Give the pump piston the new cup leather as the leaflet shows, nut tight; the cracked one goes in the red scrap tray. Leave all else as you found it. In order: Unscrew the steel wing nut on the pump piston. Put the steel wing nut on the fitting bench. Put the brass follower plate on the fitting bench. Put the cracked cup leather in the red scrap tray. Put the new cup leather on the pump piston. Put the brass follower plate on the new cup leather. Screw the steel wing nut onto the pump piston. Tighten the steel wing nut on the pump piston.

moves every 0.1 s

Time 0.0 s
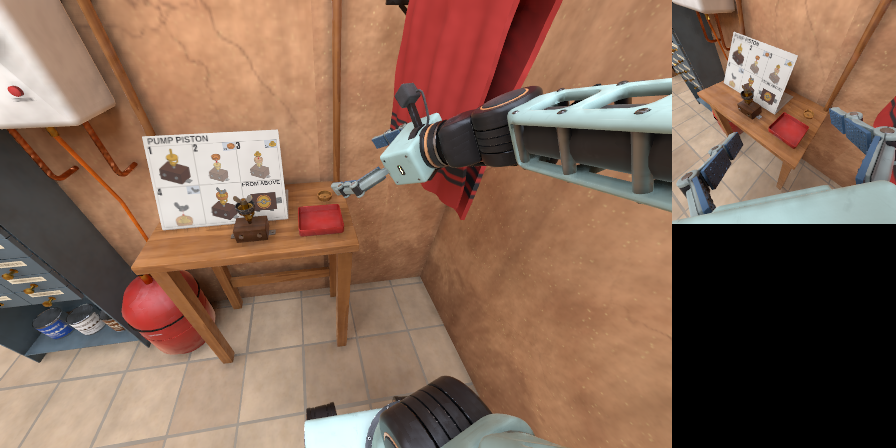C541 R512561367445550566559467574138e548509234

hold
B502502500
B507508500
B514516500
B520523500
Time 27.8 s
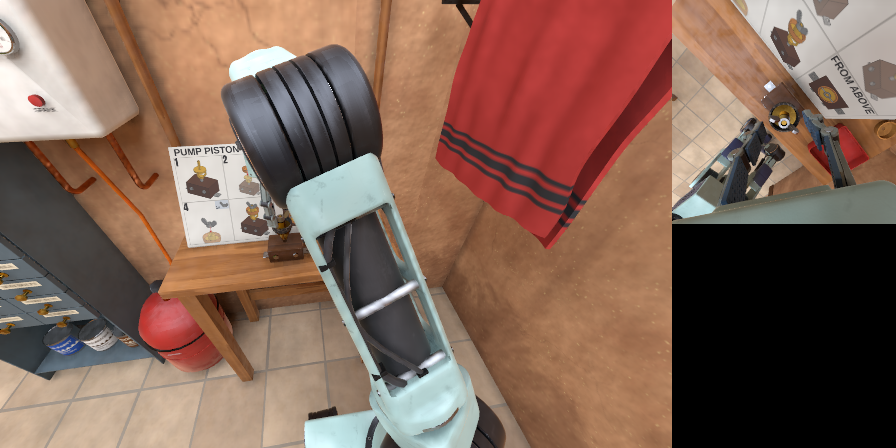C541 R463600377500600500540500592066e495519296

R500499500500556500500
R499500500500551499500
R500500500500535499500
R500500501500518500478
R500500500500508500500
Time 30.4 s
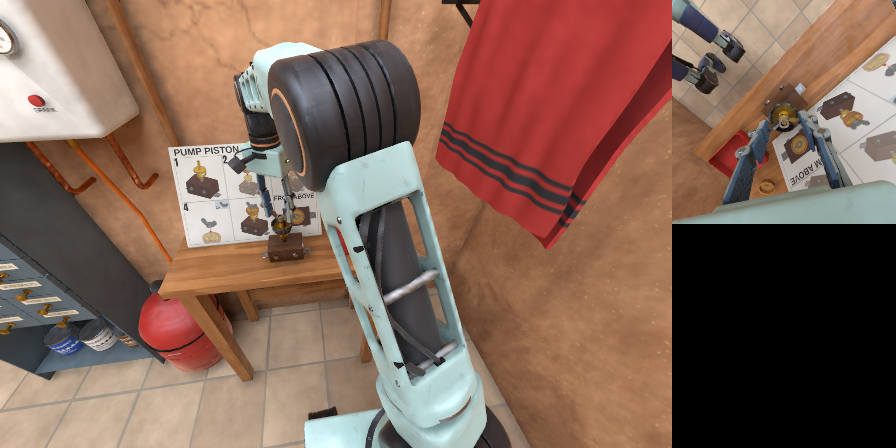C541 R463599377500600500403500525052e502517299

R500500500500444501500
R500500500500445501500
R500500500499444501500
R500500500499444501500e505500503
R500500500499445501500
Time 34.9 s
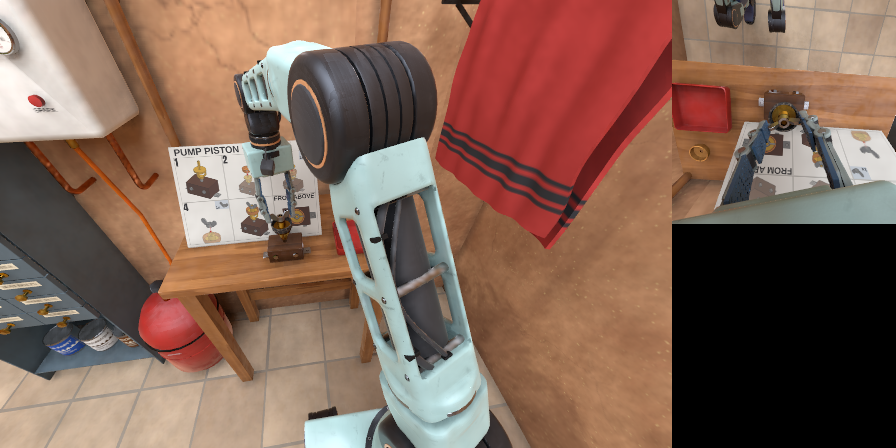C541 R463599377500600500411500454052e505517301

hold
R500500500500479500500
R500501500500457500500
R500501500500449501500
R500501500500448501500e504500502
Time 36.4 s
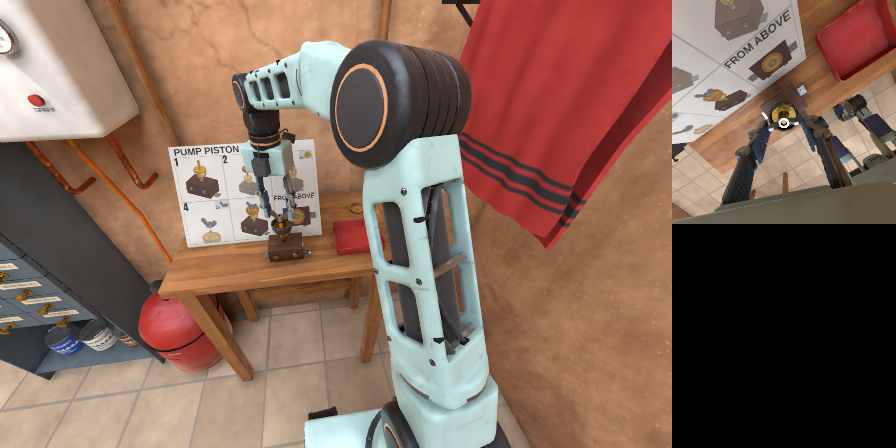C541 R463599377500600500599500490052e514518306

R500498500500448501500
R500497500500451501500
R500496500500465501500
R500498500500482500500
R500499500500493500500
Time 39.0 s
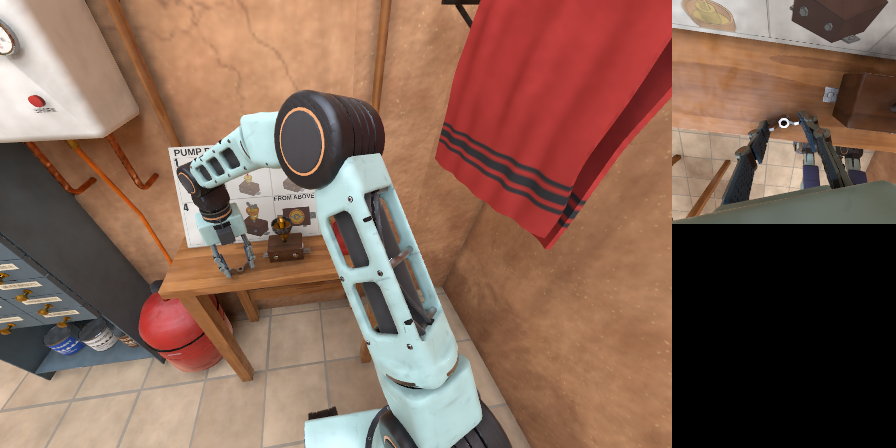C541 R433633359500600500586500551052e499528314

hold
hold
hold
hold
hold
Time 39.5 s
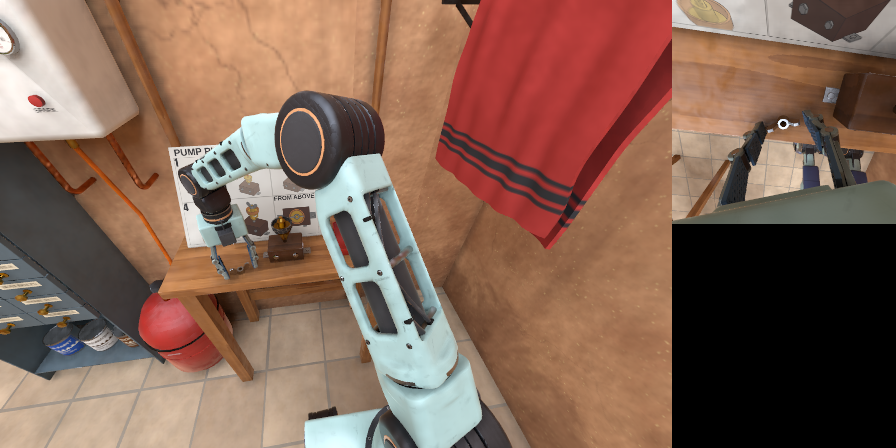C541 R433634359500600500586500551066e499528314

R499491500
R500480500
R502470500500501500500
R506464500500502500500
R513459500500503500500
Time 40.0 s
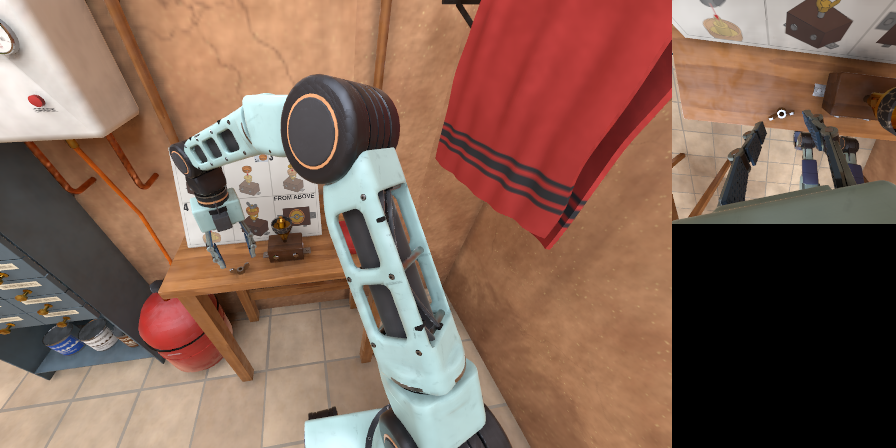C541 R435620359500600500587500549066e502524310

R521457500499505500472
R529460503499506500500
R534464508500507499500
R537469515500508499500
R536474521499509499500
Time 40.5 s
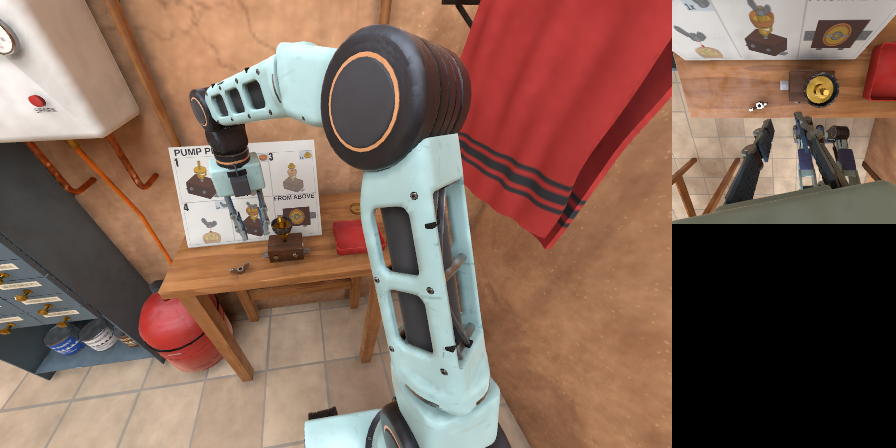C541 R452600364500600500593500537038e512516302

R535482529499510499500
R529490532500510500500
R520503527500508500500
R510512518500505499500
R503517510
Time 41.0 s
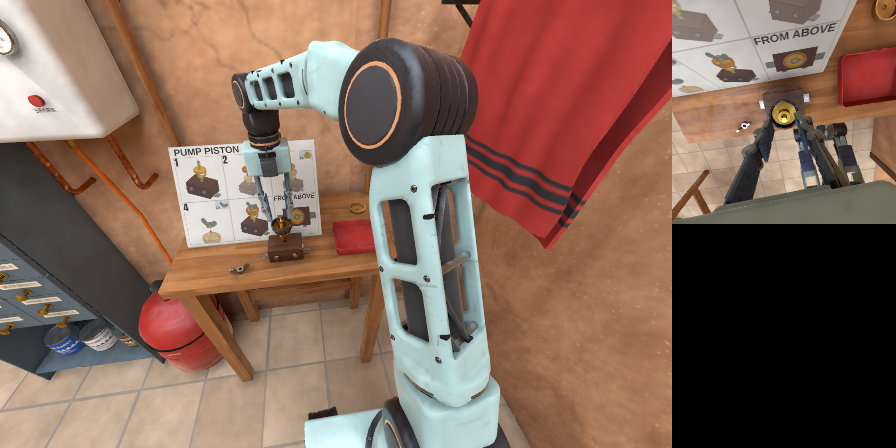C541 R463600377500600500597500524038e516518307

R501515503
R501511500
R500506500500500500474
R500503500500499500500
hold
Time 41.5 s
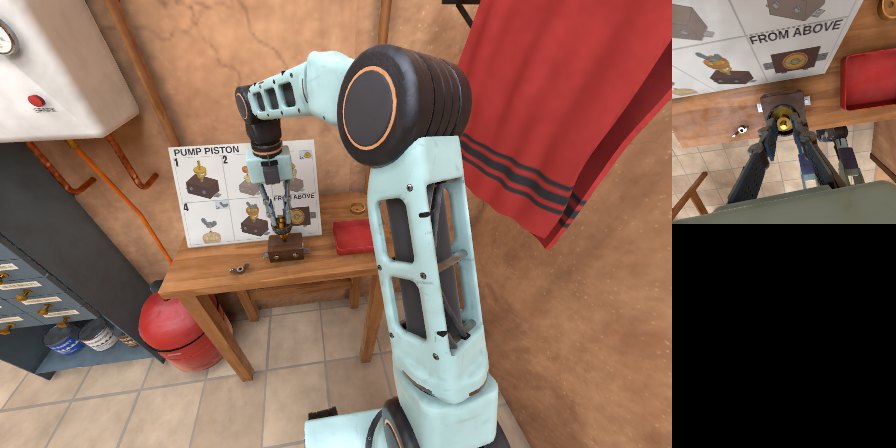C541 R463604377500600500597500525022e515519308

hold
R500499500500499500500
hold
hold
R500493500
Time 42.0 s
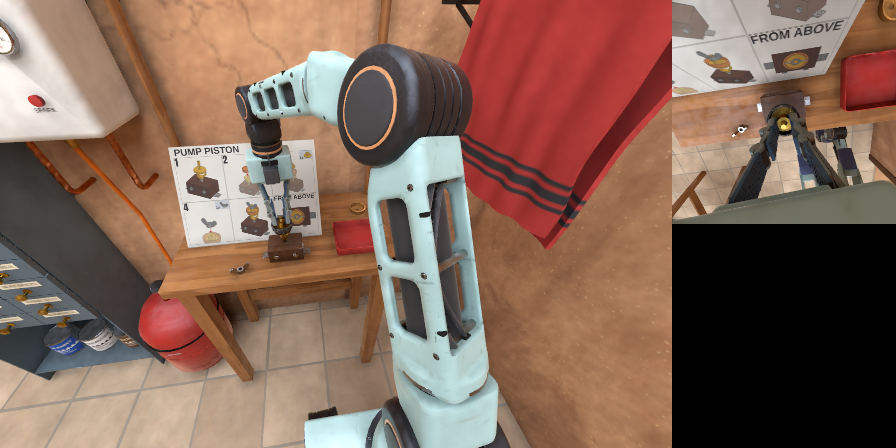C541 R463604377501600499597500526021e515519308

R500485500
R500481500
R499481500
R496482500
R491485499
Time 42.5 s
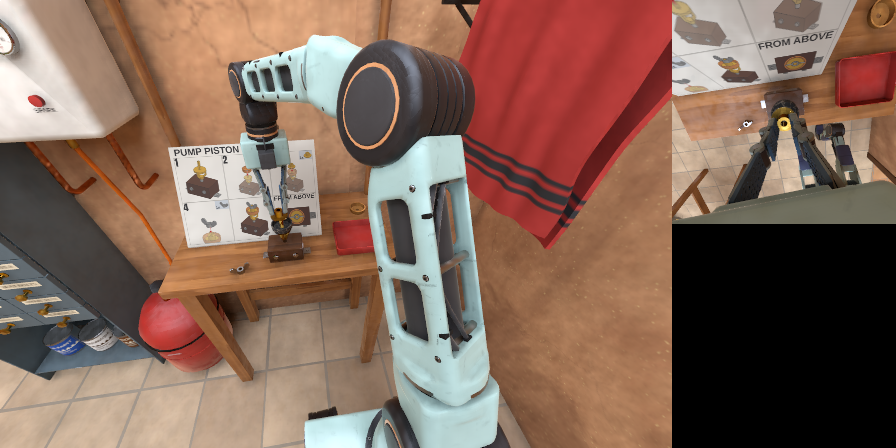C541 R462594377500600500597500526021e515518307

R477496499
R463508498
R456520497e474515511
R455529497e472518511
R459537497
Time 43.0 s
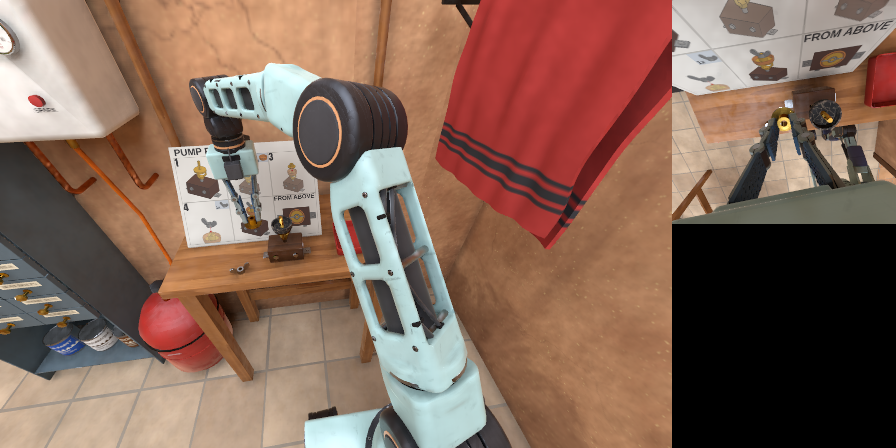C541 R442602376501600499597499526021e504525313

R464542498
R473545499
R482546499
R490541499
R497531500
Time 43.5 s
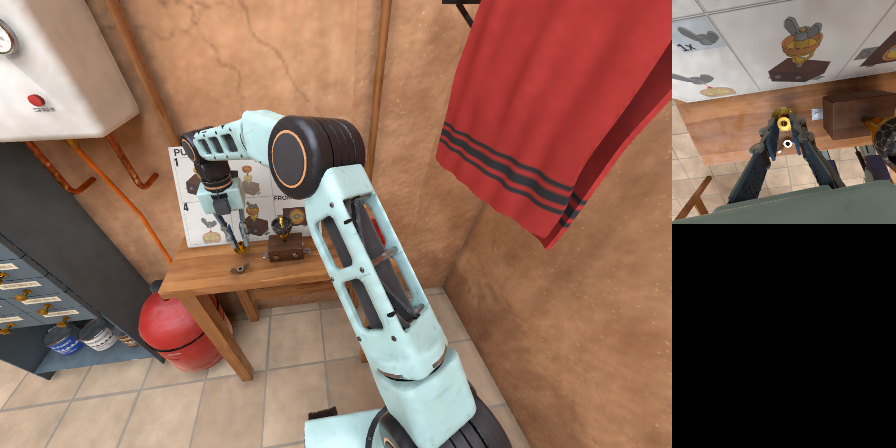C541 R431626375501600499597499526021e495535319

R500520499
R500513500
R500507500
R500505500500500500517
hold
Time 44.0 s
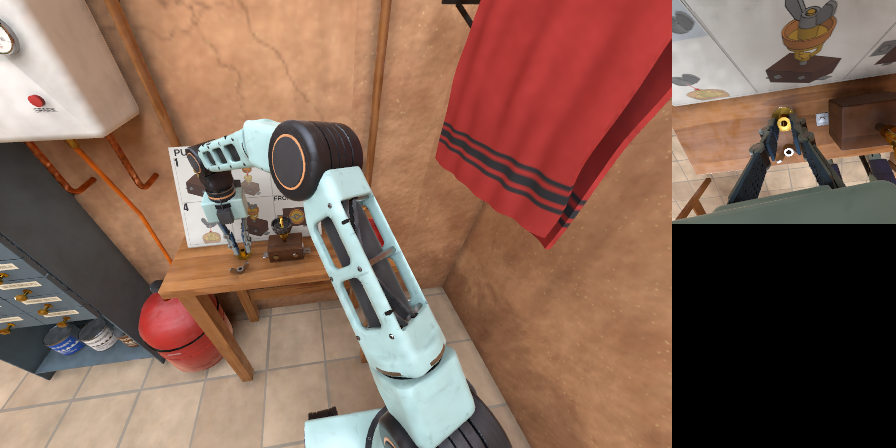C541 R430631375500600500597500526024e494536320

hold
hold
hold
hold
R500490500
R501479501
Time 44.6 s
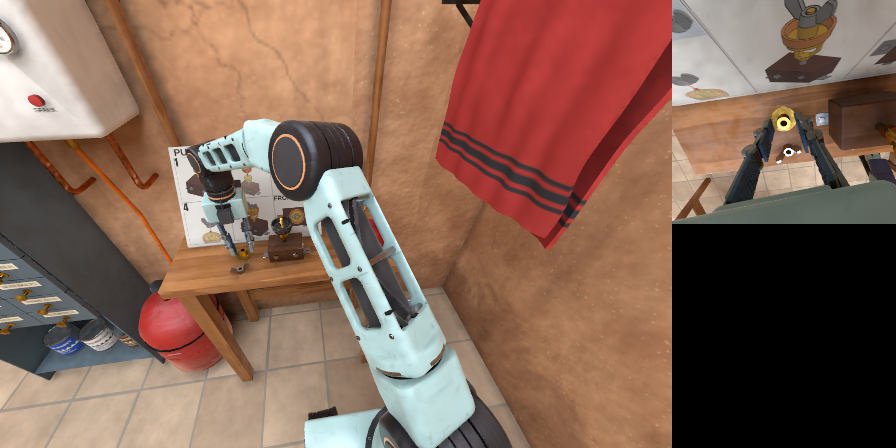C541 R431630375501600499597500526038e494536320

R505467507503499501500
R511461514505499502500
R520459519506498502500
R529462521508497503536
R537466517510496503500
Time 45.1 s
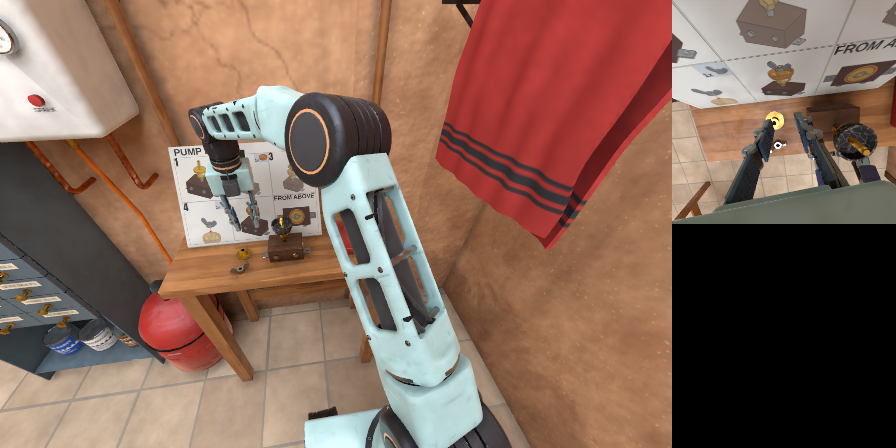C541 R439610382497600509596501529038e503527315

R541468509511496504500
R543474496512496504500
R543481484512496504500
R534493478510496503500
R523505479508497502500
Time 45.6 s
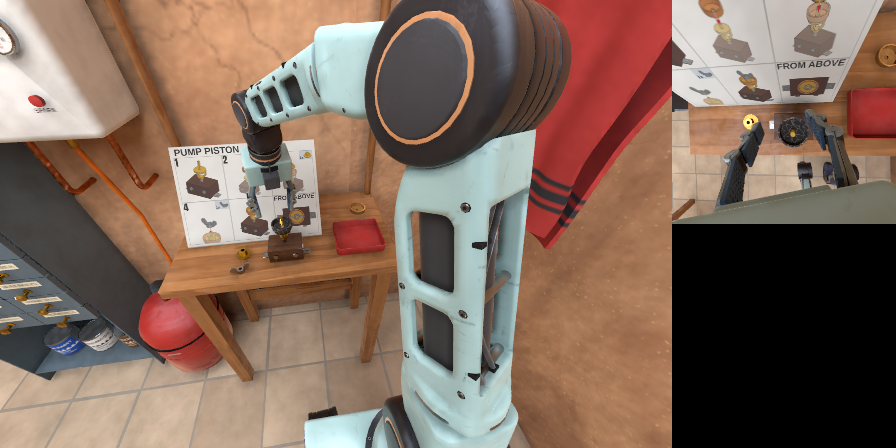C541 R460598379487595530593501537074e521509291

R512515487
R504519495
R500517500
R499511500500500500474
R500504500500499500500
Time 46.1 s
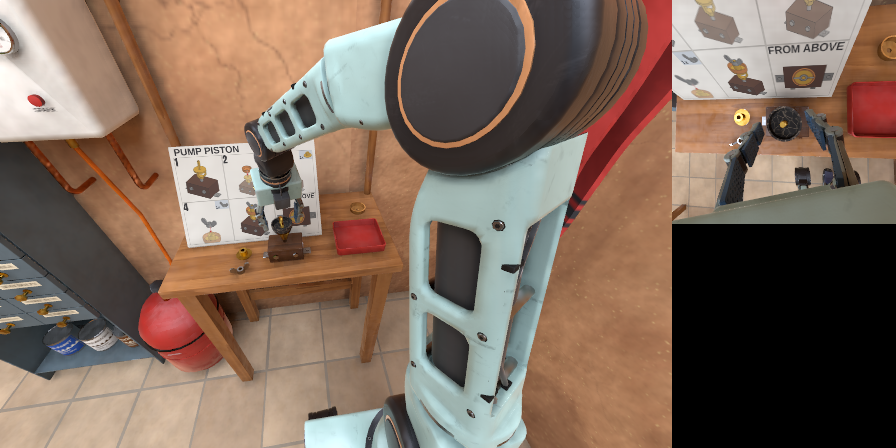C541 R464606376487593533593500538074e522508287

R500502500500499499500
R500501500500499499500
hold
hold
R500492500
